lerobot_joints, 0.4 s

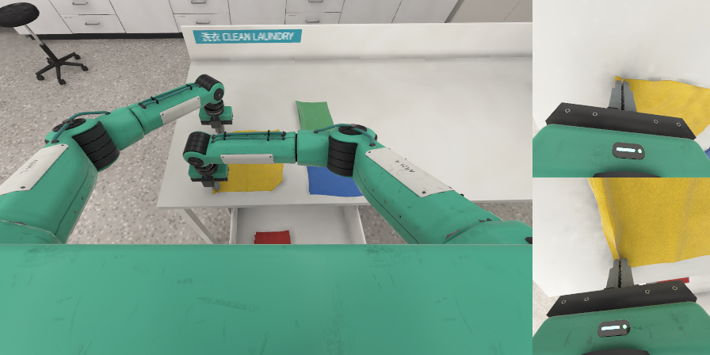R joints 62 -6 -95 75 63 -82 84, 474 174 817, 0 -1 -100, 2 -100 1, 2. L joints 64 23 -81 60 69 -77 39, 708 180 815, 0 0 -100, 2 -100 0, 2. Torso joints 719. Base. Head 0 60. Camera 123 2 1492, 49 0 -87, 0 -100 0
{"right_j1.pos": 61.8, "right_j2.pos": -6.1, "right_j3.pos": -95.1, "right_j4.pos": 75.3, "right_j5.pos": 62.7, "right_j6.pos": -81.9, "right_j7.pos": 83.9, "right_grip.pos": 2, "left_j1.pos": 63.8, "left_j2.pos": 22.6, "left_j3.pos": -80.7, "left_j4.pos": 60.4, "left_j5.pos": 69.3, "left_j6.pos": -77.2, "left_j7.pos": 39.3, "left_grip.pos": 2, "t1.pos": 718.6, "forward.pos": 0.0, "left.pos": 0.0, "turn_left.pos": 0.0, "pan.pos": 0.0, "tilt.pos": 60.1}

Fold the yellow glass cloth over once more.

{"right_j1.pos": 61.5, "right_j2.pos": -6.2, "right_j3.pos": -95.2, "right_j4.pos": 74.8, "right_j5.pos": 62.5, "right_j6.pos": -81.6, "right_j7.pos": 83.7, "right_grip.pos": 0, "left_j1.pos": 63.5, "left_j2.pos": 22.4, "left_j3.pos": -80.7, "left_j4.pos": 59.8, "left_j5.pos": 69.1, "left_j6.pos": -76.7, "left_j7.pos": 39.1, "left_grip.pos": 0, "t1.pos": 718.5, "forward.pos": 0.0, "left.pos": 0.0, "turn_left.pos": 0.0, "pan.pos": 0.0, "tilt.pos": 59.9}
